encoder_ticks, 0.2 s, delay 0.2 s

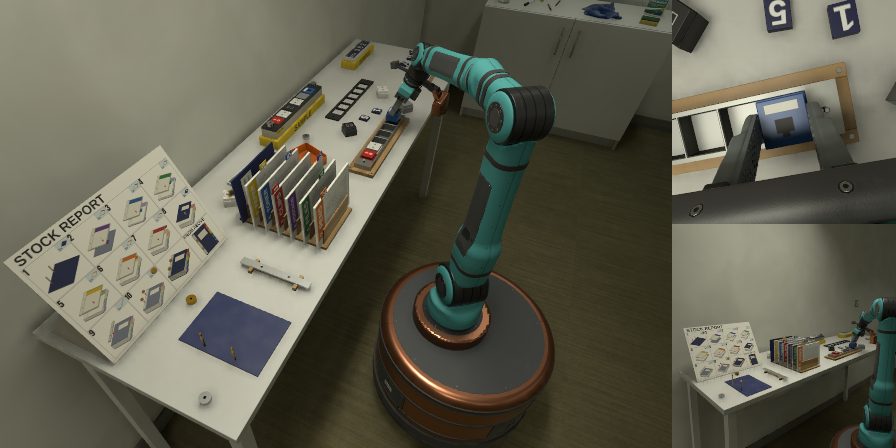R joints 60 -5 110 21 62 118, 417 -478 79, 39 -4 -92, -11 -99 0, 40. Camera 184 938 873, 22 -68 -70, -95 -31 1
2732,1995,3297,2285,2757,3395,40

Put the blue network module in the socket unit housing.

2733,1996,3312,2295,2743,3385,0
